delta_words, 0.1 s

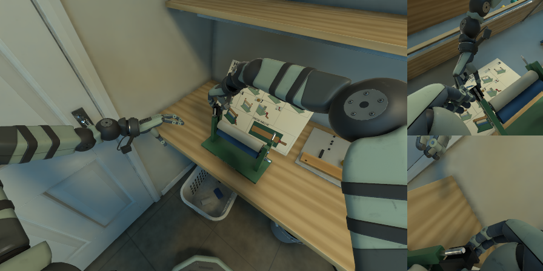R 56 399 511, 13 98 15, -74 0 67, 22, tips 13 21 105, 20 56 105, 6 56 105, -9 35 47. L -110 430 399, 67 74 5, -62 60 -50, 81, tips 13 10 103, 18 -89 104, 3 -89 105, -11 -90 102. Base. Camera 605, 0 74 67, 100 0 0

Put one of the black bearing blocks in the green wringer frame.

R down 6 away 1 close 15t502522492i499489497m500489495r500500500 L right 0 B500500500
